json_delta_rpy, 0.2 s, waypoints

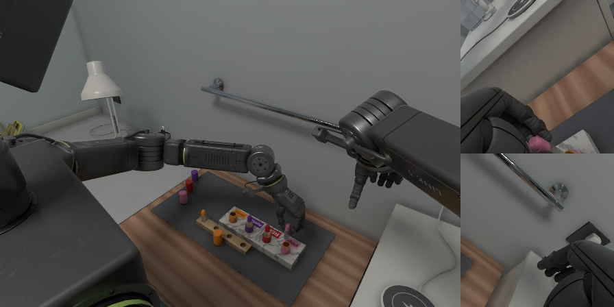R 542 -175 1133, 0 0 -100, 100 0 0, 81, tips 13 -10 103, 18 89 104, 3 90 105, -11 90 102, -24 88 86. L 552 -18 906, -1 2 -100, -26 97 2, 7, tips 13 -29 104, 20 -48 106, 5 -49 104, -8 -35 48, -18 -34 43. Base. Camera 79 -296 1478, 58 61 -54, 72 -70 -1

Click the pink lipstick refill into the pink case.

{"right": {"position": {"x": -0.2, "y": 0.6, "z": 0.1}, "rotation": {"roll": -0.1, "pitch": 0.1, "yaw": 0.0}}, "left": {"position": {"x": 1.6, "y": -4.2, "z": -12.5}, "rotation": {"roll": -0.3, "pitch": -0.4, "yaw": 0.1}, "grip": 0.00, "thumb": {"thumb_x": 1.8, "thumb_y": -12.5, "thumb_z": -3.9}, "index": {"index_x": -1.5, "index_y": 7.3, "index_z": -2.5}, "middle": {"middle_x": -0.2, "middle_y": 5.7, "middle_z": -2.5}, "ring": {"ring_x": -1.0, "ring_y": -1.0, "ring_z": -1.0}, "little": {"little_x": 0.0, "little_y": -1.0, "little_z": 0.0}}}
